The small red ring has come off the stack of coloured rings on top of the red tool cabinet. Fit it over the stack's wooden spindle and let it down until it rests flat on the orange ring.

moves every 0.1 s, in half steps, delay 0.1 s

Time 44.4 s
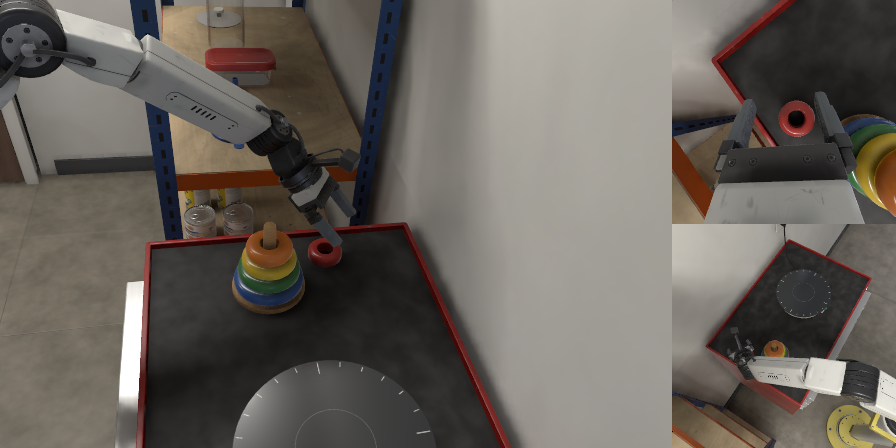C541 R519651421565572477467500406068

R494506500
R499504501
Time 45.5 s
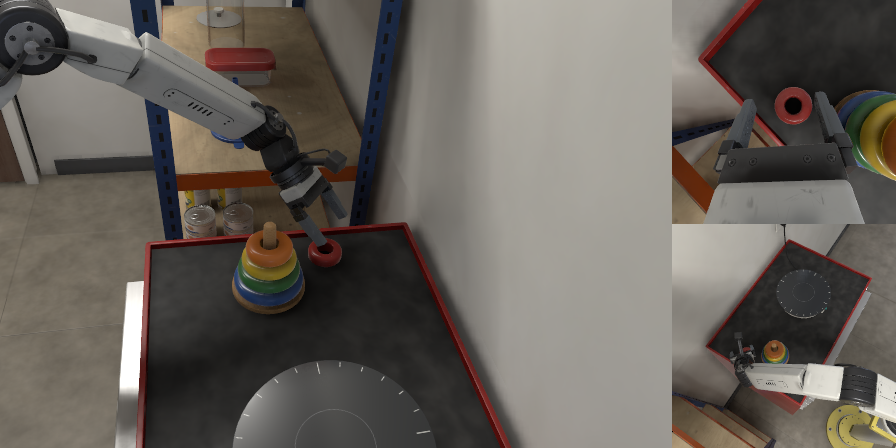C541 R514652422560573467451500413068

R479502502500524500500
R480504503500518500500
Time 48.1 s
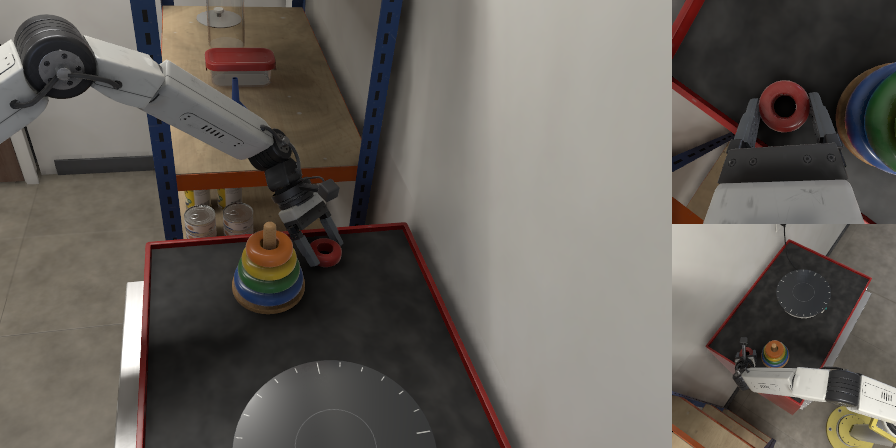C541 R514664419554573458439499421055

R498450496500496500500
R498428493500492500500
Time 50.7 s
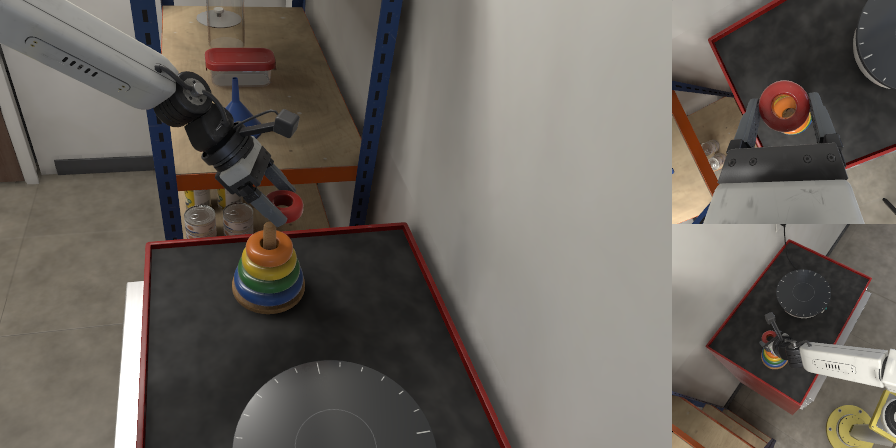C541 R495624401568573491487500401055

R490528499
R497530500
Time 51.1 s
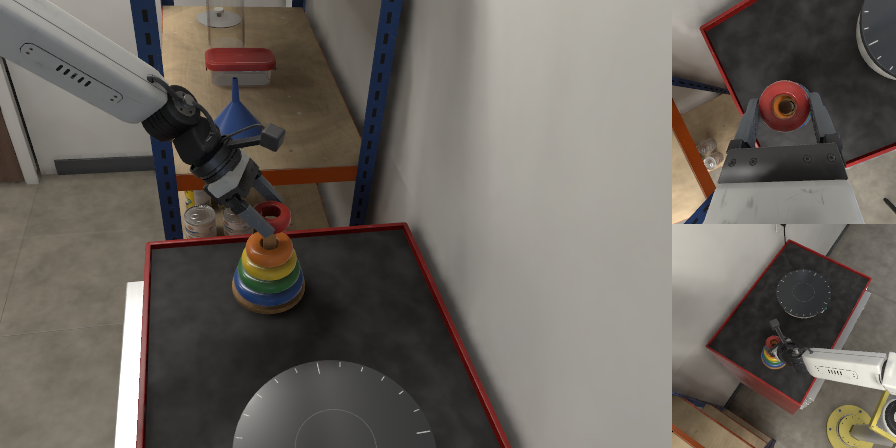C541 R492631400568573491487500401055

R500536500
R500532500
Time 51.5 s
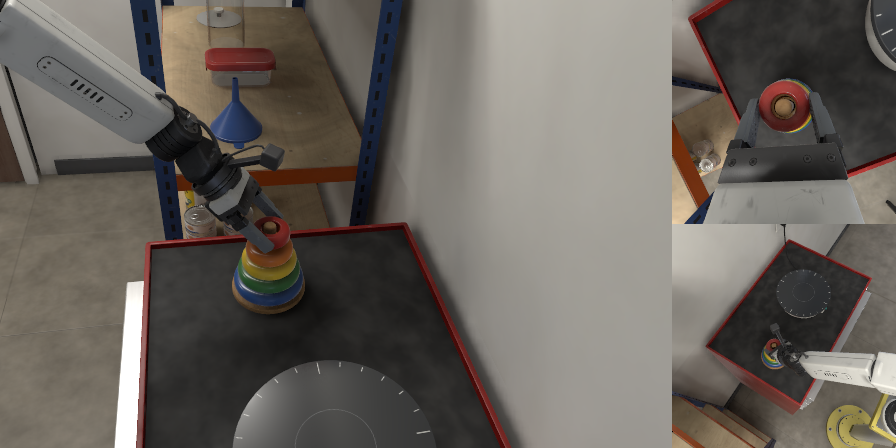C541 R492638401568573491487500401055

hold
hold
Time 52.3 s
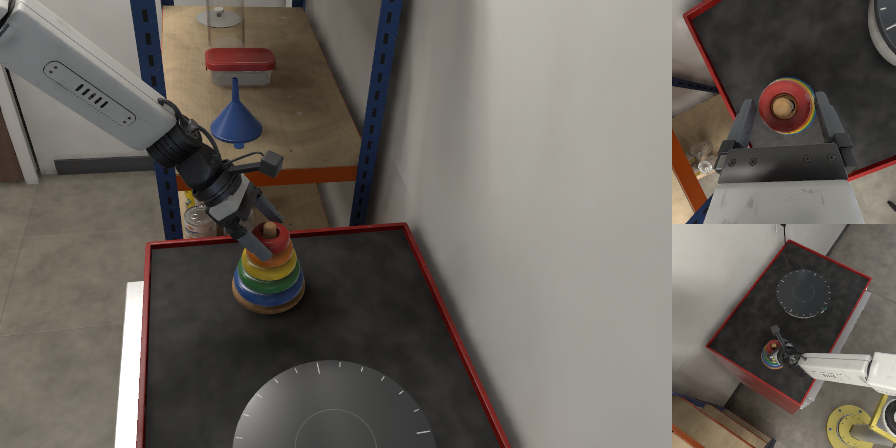C541 R492639400568573491486500401068

R484482502
R468466505
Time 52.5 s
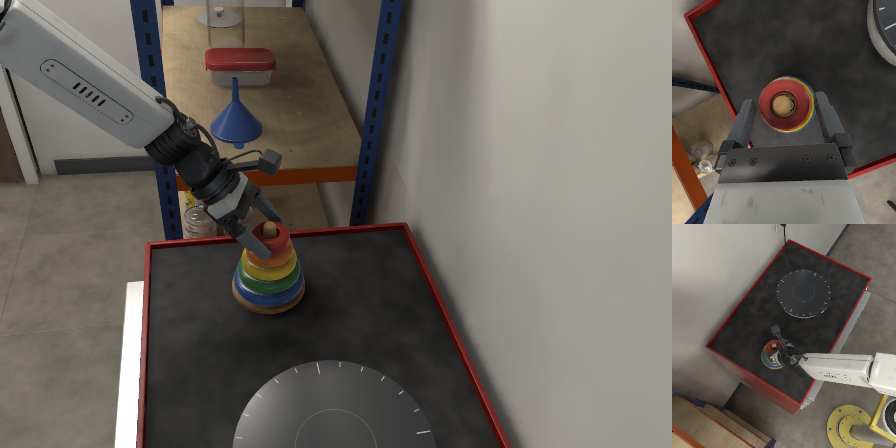C541 R490638401568573491486500401068

R452454507
R438448507
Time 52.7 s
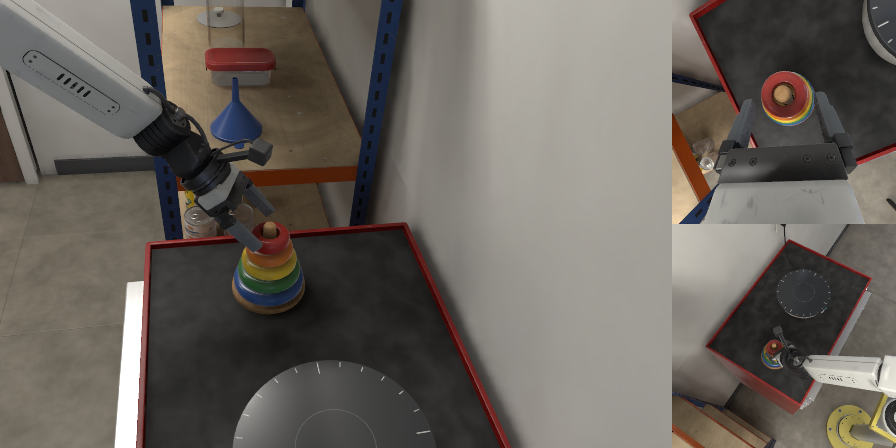C541 R487634401568573491486500401068

R432448508
R438456507
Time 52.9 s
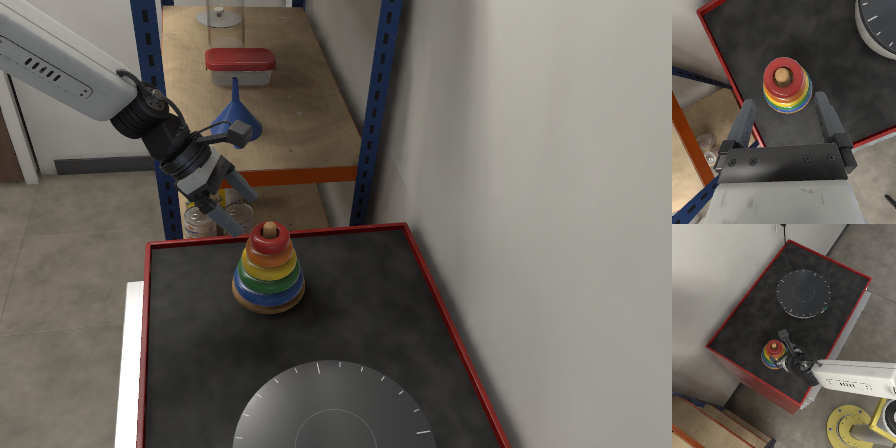C541 R478627402568573491486500401068

R449466507
R465478505
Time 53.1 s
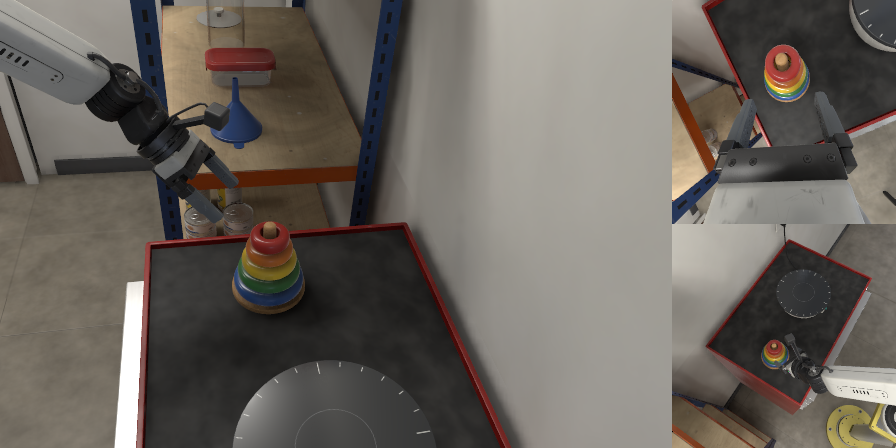C541 R473623403568573491486500401068

R479488505
R490496502
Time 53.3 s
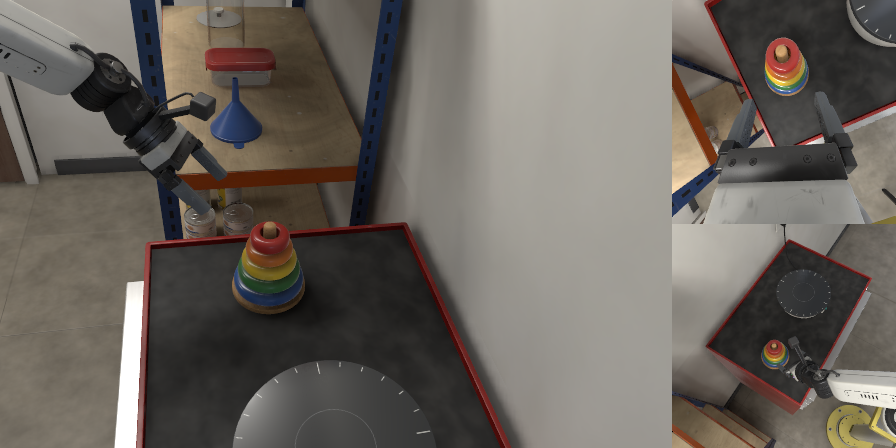C541 R470622403568573491486500401068

R497498500
hold
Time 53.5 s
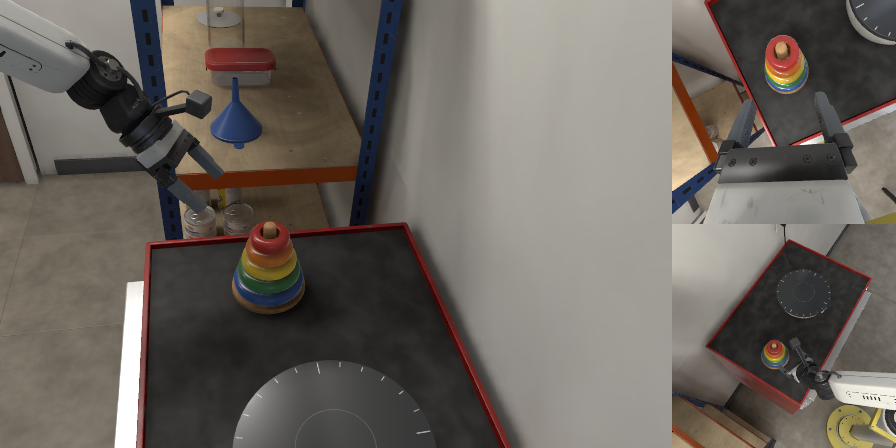C541 R470622403568573491486500401068

hold
hold
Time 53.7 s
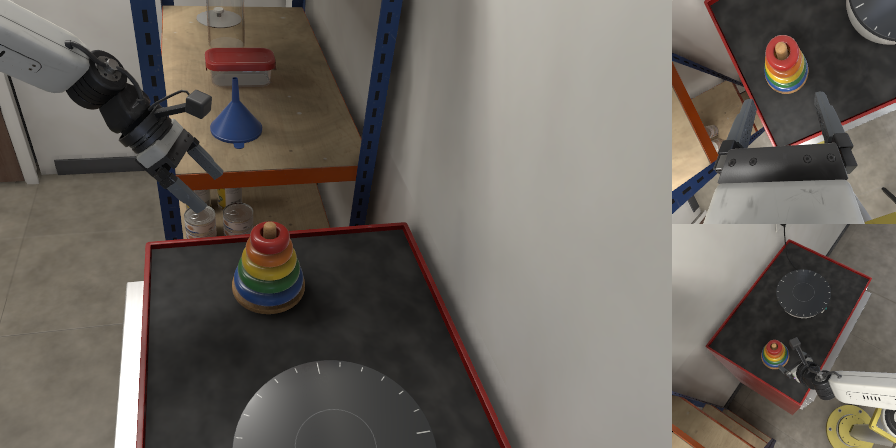C541 R470622403568573491486500401068

hold
hold
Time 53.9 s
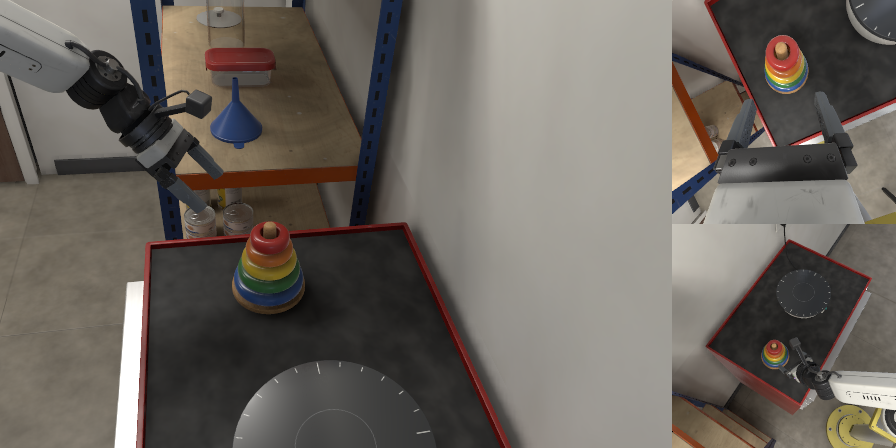C541 R470622403568573491486500401068

hold
hold
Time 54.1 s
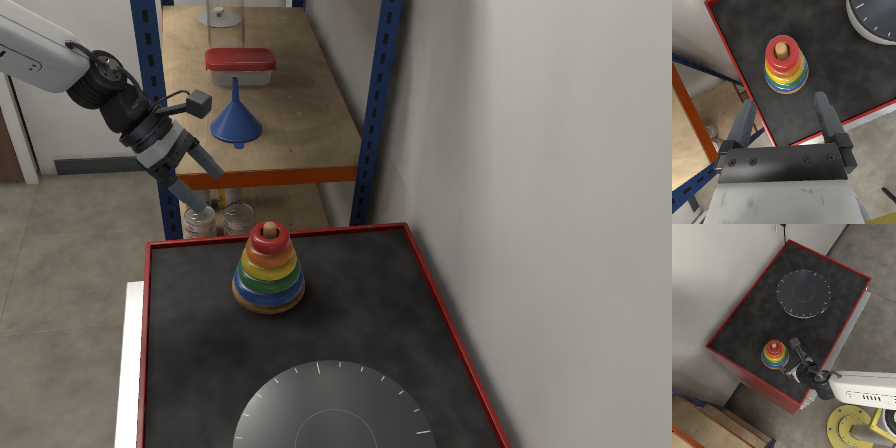C541 R470622403568573491486500401068

hold
hold
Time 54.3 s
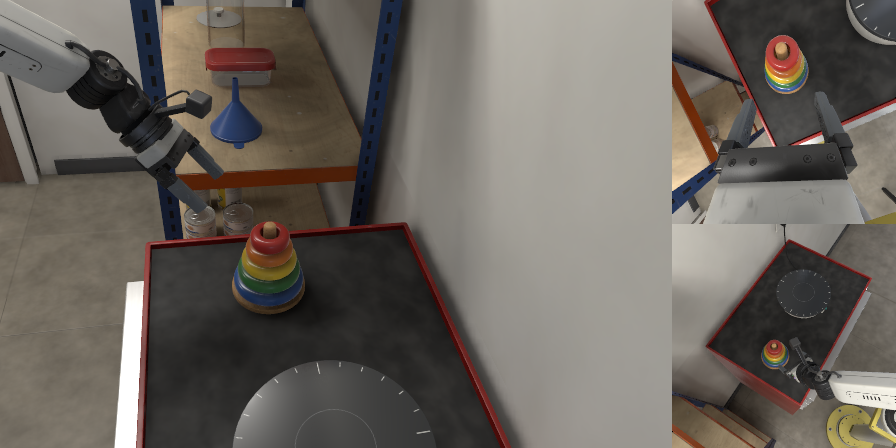C541 R470622403568573491486500401068

done
